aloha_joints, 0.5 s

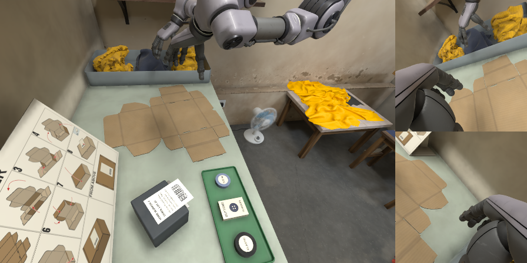R joints -13 10 101 8 -50 2, 404 -324 192, 0 0 -100, 100 0 0, 96, tips 15 -12 123, 26 105 124, 5 106 125, -16 106 122, -40 102 103. L joints 21 -4 74 -147 88 100, 496 36 294, 0 0 -100, -14 99 0, 96, tips 15 12 123, 26 -105 124, 5 -106 125, -16 -106 122, -40 -102 103. Torso joints 726. Base. Camera 790 517 566, -42 -58 -70, -84 53 7
[0.365, -0.068, 1.284, -2.567, 1.540, 1.745, 1.00, 0.015, 0.012, 0.123, 0.026, -0.105, 0.124, 0.005, -0.106, 0.125, -0.016, -0.106, 0.122, -0.040, -0.102, 0.103, -0.234, 0.174, 1.757, 0.148, -0.874, 0.041, 1.00, 0.015, -0.012, 0.123, 0.026, 0.105, 0.124, 0.005, 0.106, 0.125, -0.016, 0.106, 0.122, -0.040, 0.102, 0.103, 0.726, 0.000, 0.000, 0.000]

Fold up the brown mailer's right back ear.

[0.365, -0.068, 1.283, -2.564, 1.538, 1.745, 1.00, 0.015, 0.012, 0.123, 0.026, -0.105, 0.124, 0.005, -0.106, 0.125, -0.016, -0.106, 0.122, -0.040, -0.102, 0.103, -0.232, 0.173, 1.756, 0.143, -0.875, 0.041, 1.00, 0.015, -0.012, 0.123, 0.026, 0.105, 0.124, 0.005, 0.106, 0.125, -0.016, 0.106, 0.122, -0.040, 0.102, 0.103, 0.726, -0.002, 0.057, -0.194]
